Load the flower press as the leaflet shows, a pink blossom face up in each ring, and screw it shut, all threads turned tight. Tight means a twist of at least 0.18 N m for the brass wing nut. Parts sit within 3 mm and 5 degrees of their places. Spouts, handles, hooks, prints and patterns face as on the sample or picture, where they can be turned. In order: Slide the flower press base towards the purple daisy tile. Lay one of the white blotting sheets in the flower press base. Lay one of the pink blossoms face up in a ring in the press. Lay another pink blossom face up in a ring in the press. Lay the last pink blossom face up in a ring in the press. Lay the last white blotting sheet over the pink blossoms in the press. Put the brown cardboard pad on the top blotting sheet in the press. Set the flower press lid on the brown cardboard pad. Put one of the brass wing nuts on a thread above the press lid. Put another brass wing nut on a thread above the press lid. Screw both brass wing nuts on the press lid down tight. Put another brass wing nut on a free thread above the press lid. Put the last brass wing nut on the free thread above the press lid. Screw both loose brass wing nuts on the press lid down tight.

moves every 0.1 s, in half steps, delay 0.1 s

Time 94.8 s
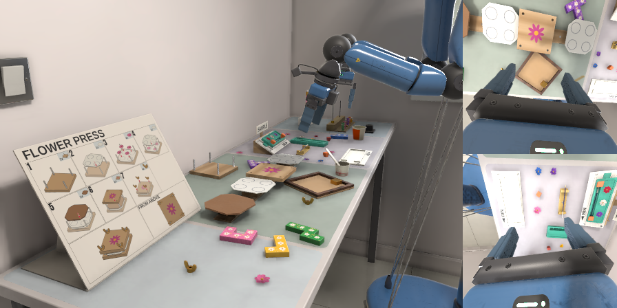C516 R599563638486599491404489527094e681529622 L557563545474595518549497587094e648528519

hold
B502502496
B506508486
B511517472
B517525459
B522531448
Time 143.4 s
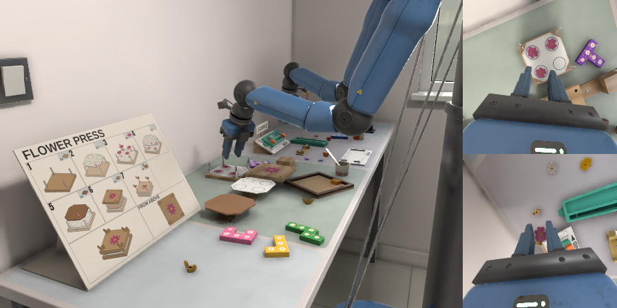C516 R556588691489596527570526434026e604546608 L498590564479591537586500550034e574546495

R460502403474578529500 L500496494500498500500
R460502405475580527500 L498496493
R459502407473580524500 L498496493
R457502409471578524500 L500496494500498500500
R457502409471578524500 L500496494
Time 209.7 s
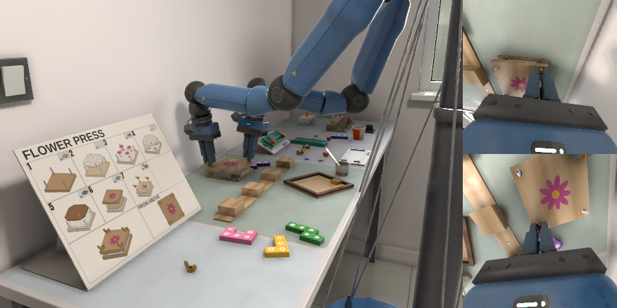C516 R513597582486599496418491556009e601548584 L481597570514599505418509557009e537534520

R502488500502484500500 L500486502498484500500
R501476502504464501500 L501478502496464499500
R501482502510434502500 L501482502490434498500
R502494500514406503500 L502494500487406495500
R502500499515396506500 L500498500485396494500
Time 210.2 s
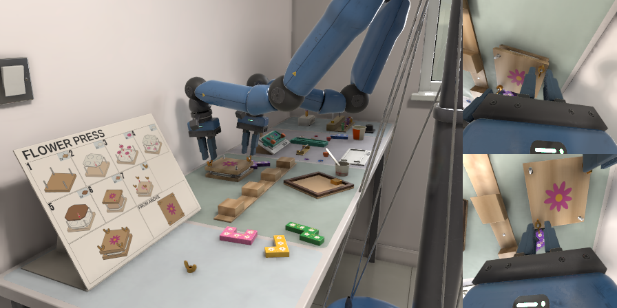C516 R513594582486599495405488530020e600548584 L481594571514599505405512530020e537534520

R500500500515394506500 L500500500485394494500
R500500500516392504500 L500500500485392494500
R500498500516392504500 L500500500485392494500
R500498500515394506500 L500500500484392496500
R500500500515394506500 L500498500484392496500
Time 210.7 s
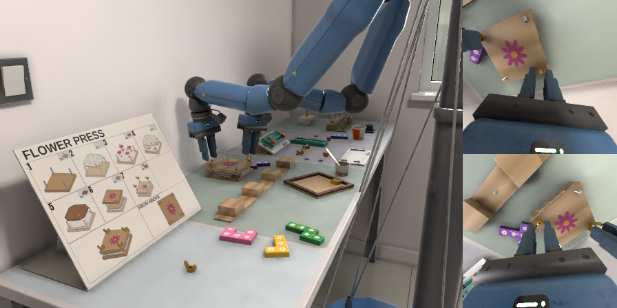C516 R514594582486599495426487434020e600548584 L481594571514599505426514434020e537534520

R500500500515392506500 L502498500485394494500
R500500500516392504500 L500500500485394494500
R500500500516392504500 L500500500485392494500
R500500500515392506500 L500500500485392494500
R502498500515394506500 L500500498485392494500
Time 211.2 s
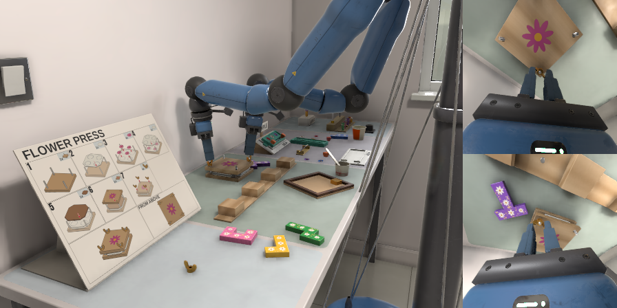C516 R513594582486599495519498402020e600548584 L481594571514599505519502402020e537534520

R502500499515398506500 L500500498486398497500
R500514498512422503500 L500512500488424497500
R500524500506458501495 L502524500494458499495
R500516500498520500500 L500518500504520501500
R500506500490576498500 L500506500512576503500
